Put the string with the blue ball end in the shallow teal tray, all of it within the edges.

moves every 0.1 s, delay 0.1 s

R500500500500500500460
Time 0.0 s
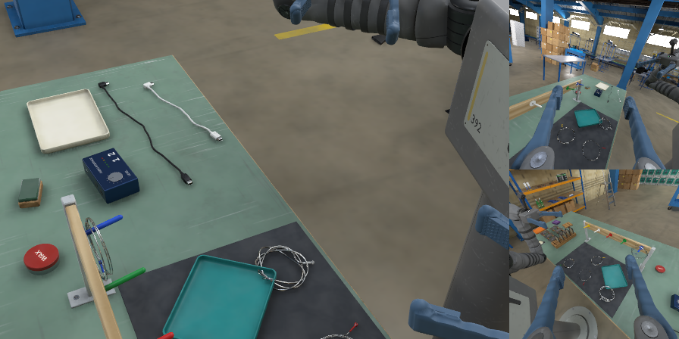C538 R531590440470550419405494531124e521618541 L547602343423507563563492578124e609679316

R497502499500501500460
R493506496500502499460
R486515492500505499500
R477523487500508498460
R468532482501511497460
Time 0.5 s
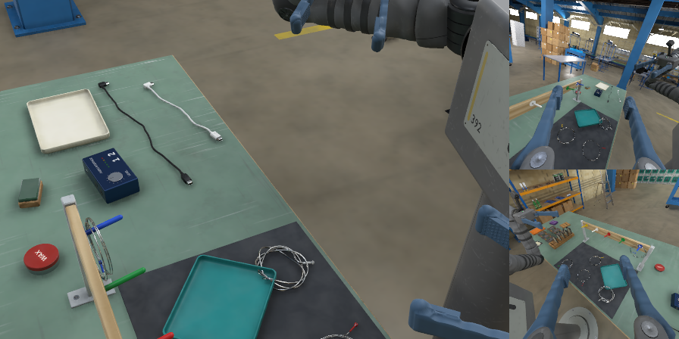C538 R528593438467550420406495535089e521620541 L547602343423507563563492578124e609679316

R461539478501513496460
R457543476501514496460
R456544475501515496460e495520484
R456544475501516496476
R455545475501516496500
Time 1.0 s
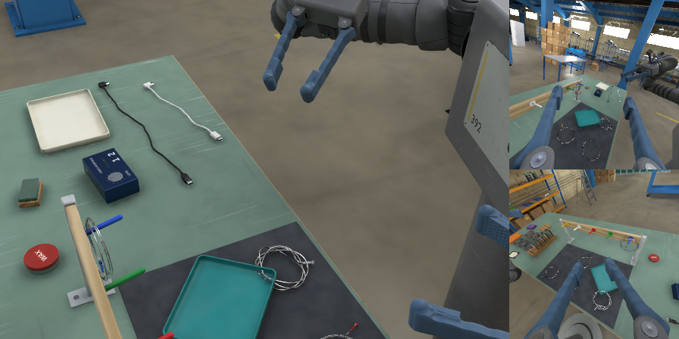C538 R511610428456554428415500552044e520627538 L547602343423507563563492578124e609679316

R455545475501516496500e494511482
R455545475501516496500e494500486
R456545475501516496500e493489487
R456544476500516496500e491482486
R455544476500516496500e490479482
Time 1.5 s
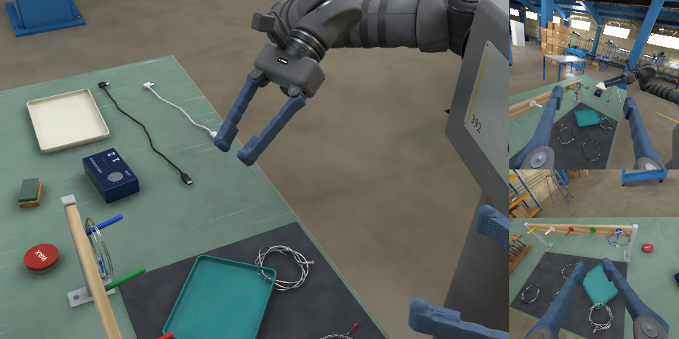C538 R491630417444559441430504571034e518630530 L547602343423507563563492578124e609679316

R455544476501516496500e489481476
R455545476501515496500e488479470
R455545475501515496500e489478466
R457541477500515497500e490481464
R462537479500513497500e492487463
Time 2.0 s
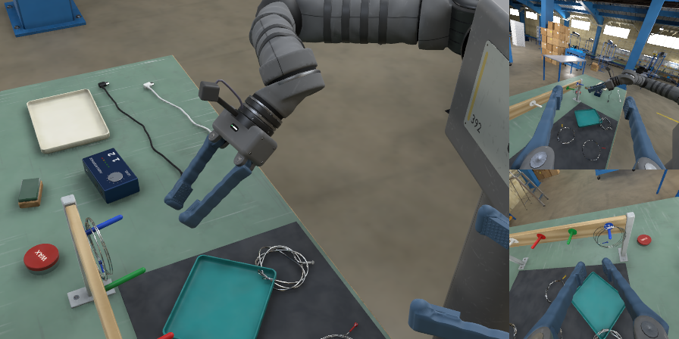C538 R471650406436563456448507585034e513621519 L547602343423507563563492578124e609679316

R470529484500511497500e495494469
R478521489501508498500e497498476
R487512493e498500485
R494506497500502500500
R498502499
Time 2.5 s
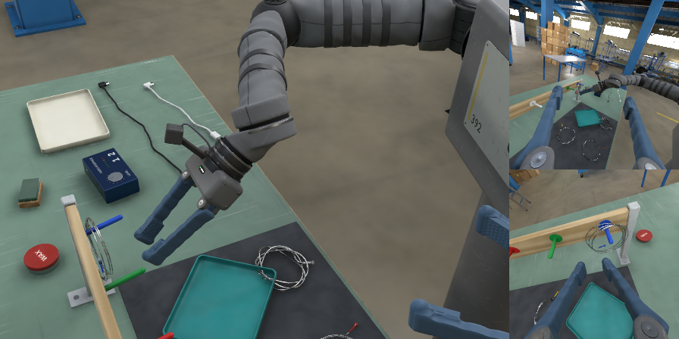C538 R461661400433566465460507591034e510618506 L547602343423507563563492578124e609679316

hold
hold
R495503497e499495496
R488507493e499491492
R479512489e498488486
R474515487e499487482
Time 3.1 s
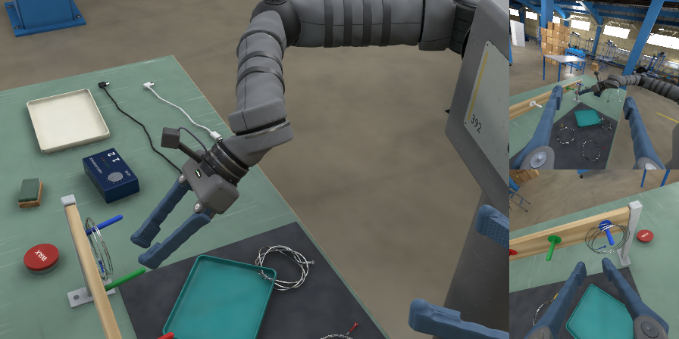C538 R459662399433565465460508592034e510617504 L547602343423507563563492578124e609679316

R474512487e499488481
R476509488e500494483
R482505491
R487503494
R493501496
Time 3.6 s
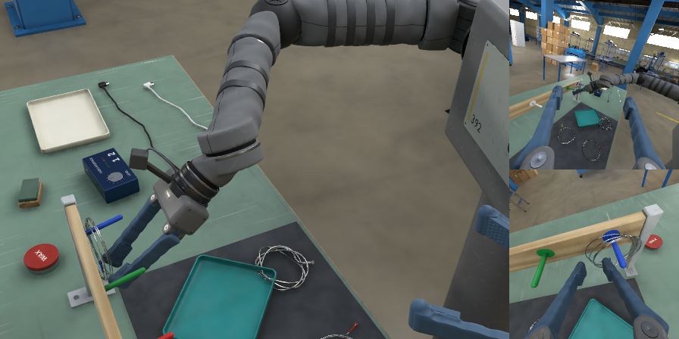C538 R449667394433566466461508592034e510613497 L547602343423507563563492578124e609679316

hold
hold
R500500500
hold
R500500500500500500466
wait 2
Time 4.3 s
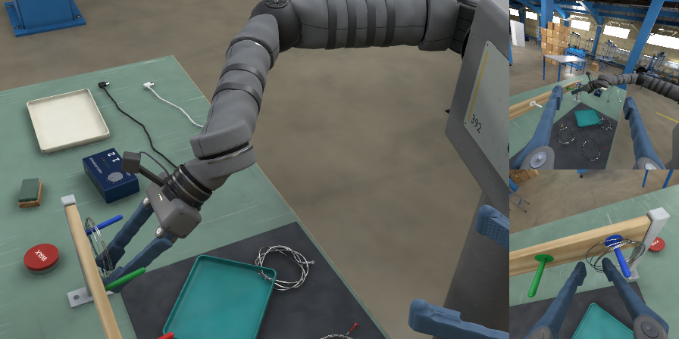C538 R446667392433566465460508592034e510614495 L547602343423507563563492578124e609679316

hold
hold
hold
R500500501
R502497502499500499500
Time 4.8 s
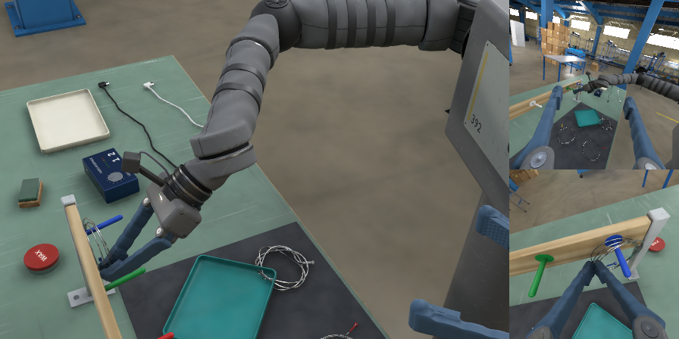C538 R446667392433566465460508592000e510614495 L547602343423507563563492578124e609679316

R504493503499501498500
R509486506497503496500
R513479509495506494500
R519473512493508491500
R523471513492510488500
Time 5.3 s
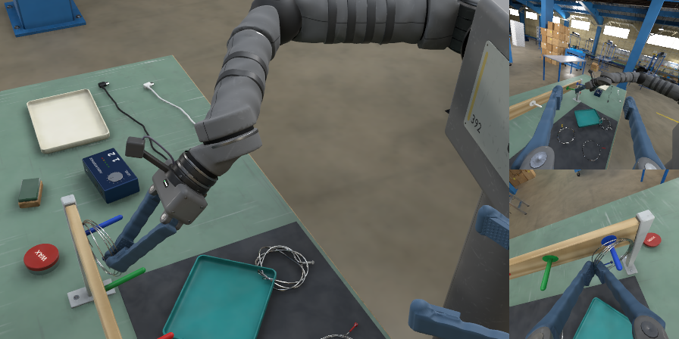C538 R450662395435567465465514593000e510611498 L547602343423507563563492578124e609680316

R526474513491511487500
R529481511490512486500
R530489508489512485500
R531497505489512485500
R530505501489512485500
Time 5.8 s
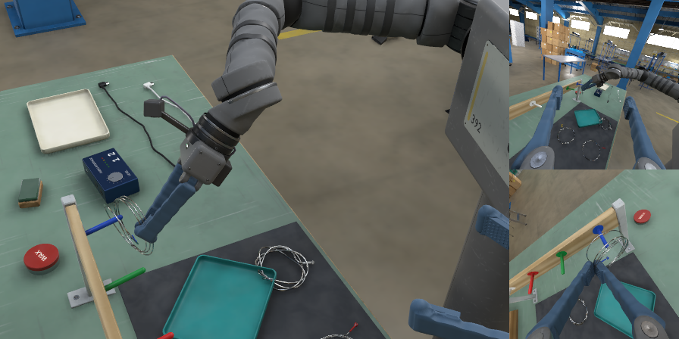C538 R462653399443575465486533593000e510607505 L547602343423507563563492578124e609680316

R529511498489512485500
R527516494489512485500
R525520492489512485500
R523523491489512485500
R522524491490512485500
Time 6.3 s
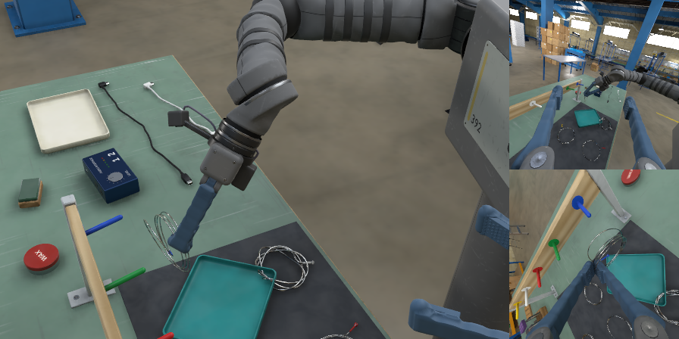C538 R474659398454580461512549586000e510613506 L547602343423507563563492578124e609680316

R519524493490511487500
R516521494491510488500
R511516496493507491500
R507511497496505494500
R504506498
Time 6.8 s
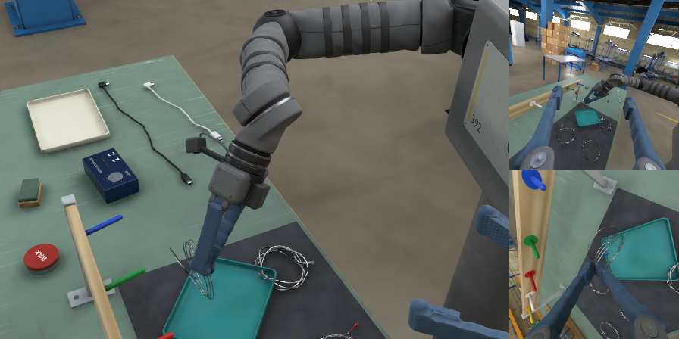C538 R481668395463582457534555576000e511625506 L547602343423507563563492578124e609679316

R502502499499501499500
hold
hold
hold
hold
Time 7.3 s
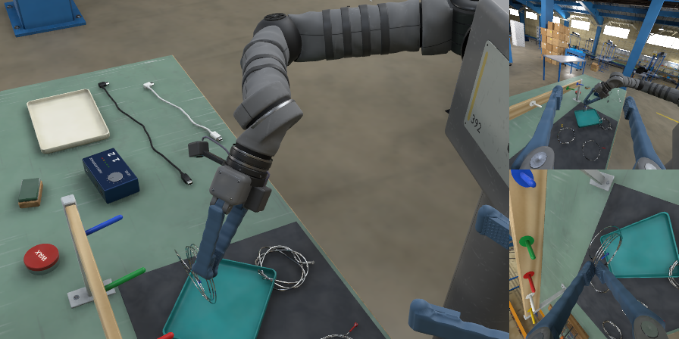C538 R482669395463582456537556574000e511627506 L547602343423507563563492578124e609679316

R500505501499501498500
R500511501497503496500
R501521503495506493500
R502527504493509491500
R507528508491511488500e509529515
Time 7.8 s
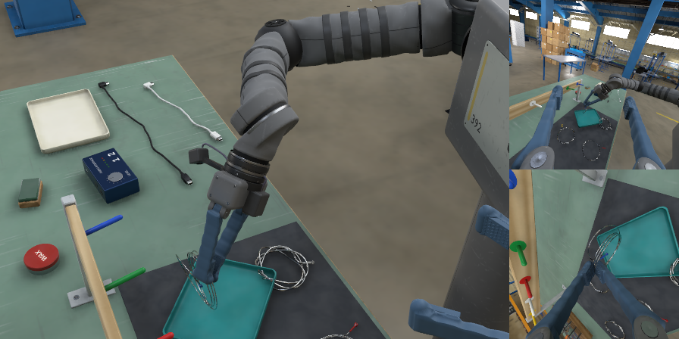C538 R482673395466583455543556571000e512630507 L547602343423507563563492578124e609679316

R512524511490511487500
R518520514489511487500
R521517515489511487500
R522518516489512486500
R521520516490512486500
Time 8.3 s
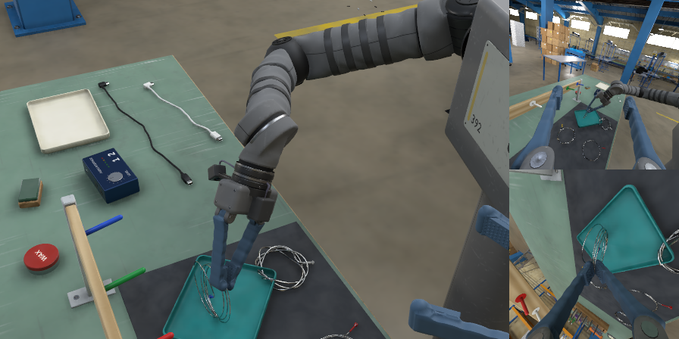C538 R489683401474581447565555552000e517643515 L547602343423507563563492578124e609680316

R520523515491511487500
R517523513491509489500
R514522510492508490500
R511521508494507492500
R508516505496505494500
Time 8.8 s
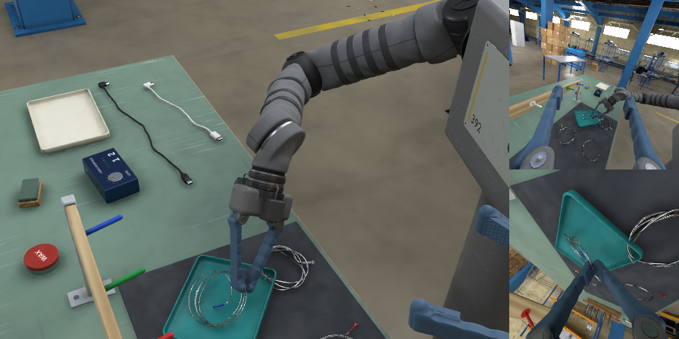C538 R496692406479578440580549535000e527657525 L547602343423507563563492578124e609680316

R505511504497503496500
R502506502
hold
hold
hold
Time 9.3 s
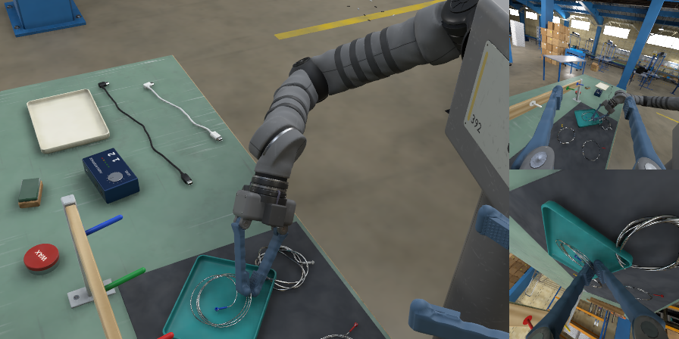C538 R498697408481576438585545529000e531662528 L547602343423507563563492578124e609680316

R500500500500500500525
hold
hold
hold
hold
hold
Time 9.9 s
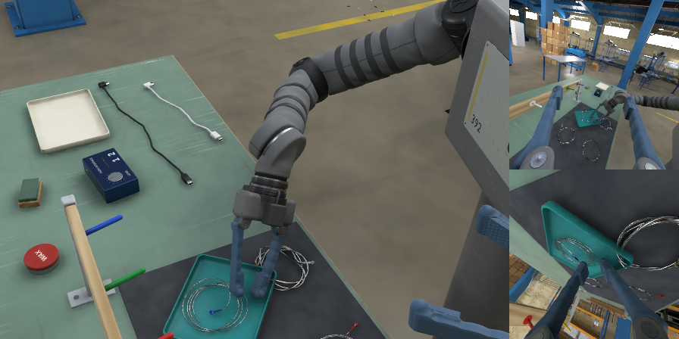C538 R498696408481576438584545529025e531662528 L547602343423507563563492578124e609679316

hold
hold
hold
R501499500
R503494501
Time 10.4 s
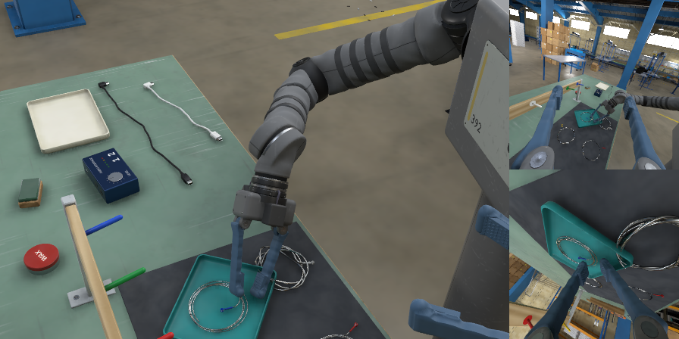C538 R498696408481576438584545529025e531661528 L547602343423507563563492578124e609679316

R505486503
R510473509
R517462517e495479517
R523455526
R526454530
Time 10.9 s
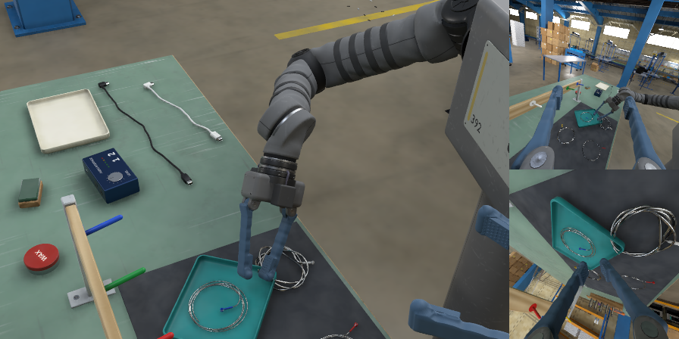C538 R503686412481576438584545529025e530658531 L547602343423507563563492578124e609679316

R524461528
R519470522
R512482513
hold
hold
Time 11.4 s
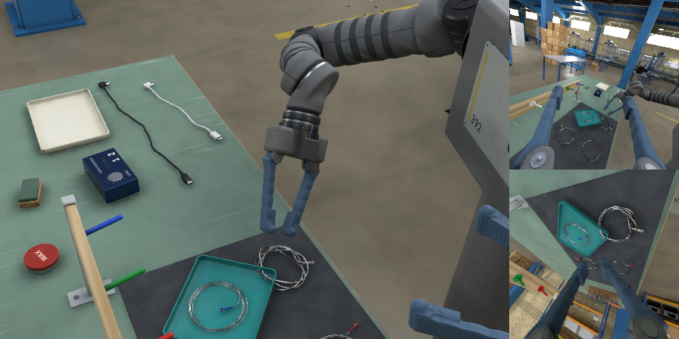C538 R511673422480576438584545529025e530649541 L547602343423507563563492578124e609680316

R500500500
hold
hold
hold
hold
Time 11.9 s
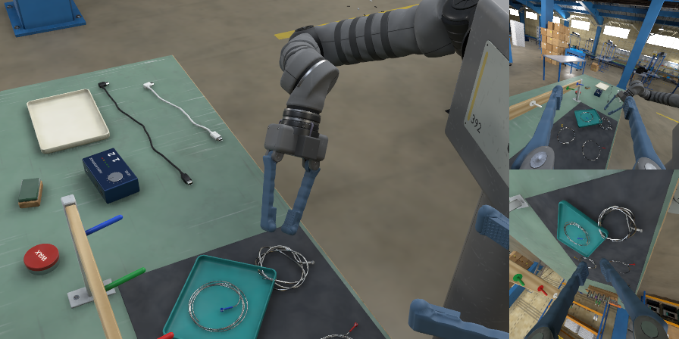C538 R511672422481576438584545529025e530649541 L547602343423507563563492578124e609679316

hold
hold
hold
hold
hold
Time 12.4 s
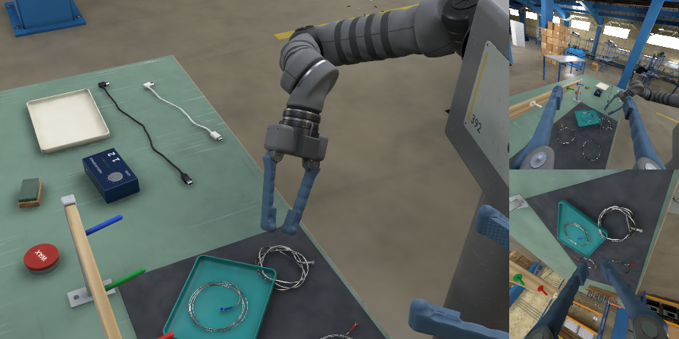C538 R511672422481576438585545529025e530649541 L547602343423507563563492578124e609679316

done
